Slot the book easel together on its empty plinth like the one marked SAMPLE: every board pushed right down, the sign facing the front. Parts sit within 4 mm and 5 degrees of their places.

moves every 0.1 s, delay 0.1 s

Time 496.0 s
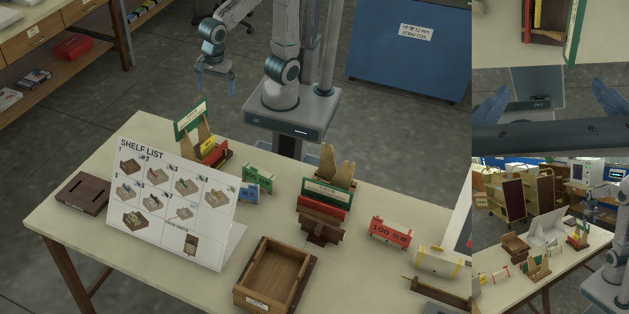C543 R480730578499600500409499541110e543648635

hold
R500498500
R500494500e500494500
R500489500e500488500
R500483500e500481500
R500478500e500479500
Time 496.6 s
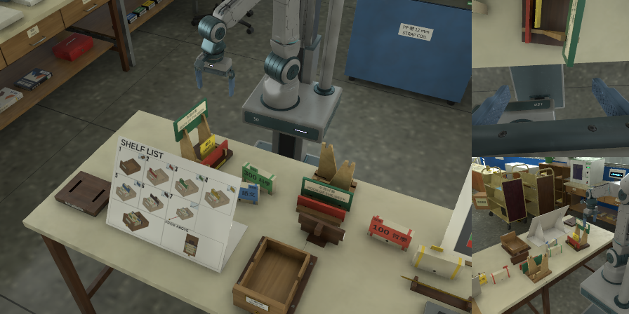C543 R480728578499600500409499541110e543646635

R500473500e501477501
R500472500e501477501
R500475500e500477500
R500478500e500477500
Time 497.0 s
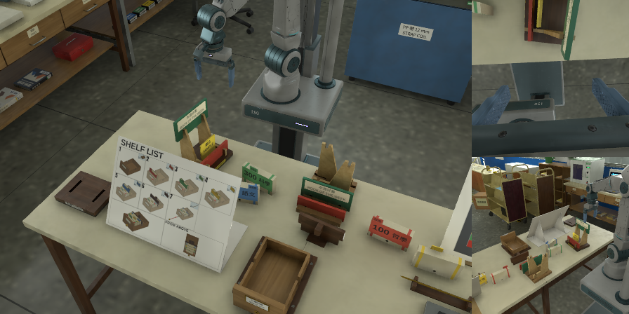C543 R481718578499600500409499541110e543637635

R500478500e500477500
R500477500e500477500
R500477500e500477500
R500477500e500477500
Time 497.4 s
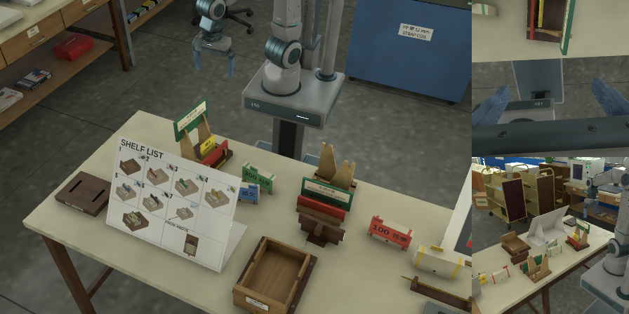C543 R481708578499600500409499541110e543628635

R500477500e500477500
R500477500e500477500
R500477500e500477500
R500478500e500477500
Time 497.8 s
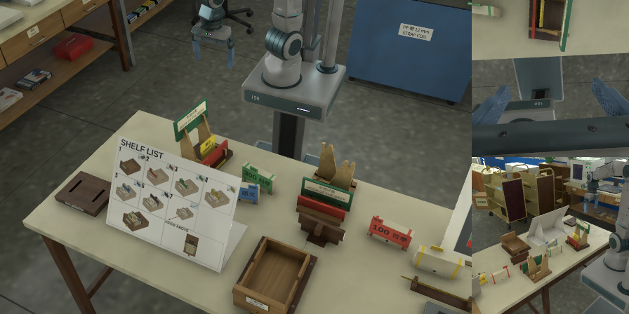C543 R481699578499600500409499541110e543619635

R500478500e500477500
R500478500e500477500
R500477500e500477500
R500477500e500477500
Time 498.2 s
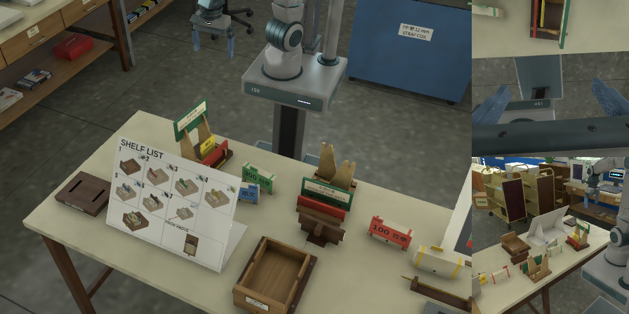C543 R481690578499600500409499541110e543610635

R500479500e500477500
R499483500e499477499
R499488500e499483499
Re499492499
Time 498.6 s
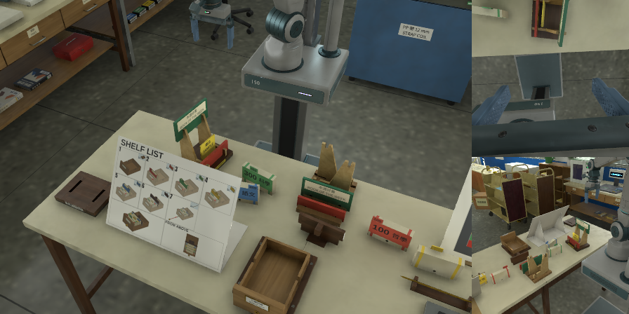C543 R481681578499600500409499541110e543600635

hold
hold
hold
hold
B500500498
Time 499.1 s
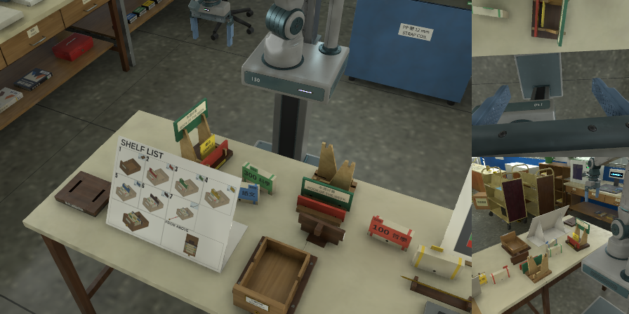C543 R480680578499600500409499541110e543598635

B501500490
B501500478
B502500463
B503500451
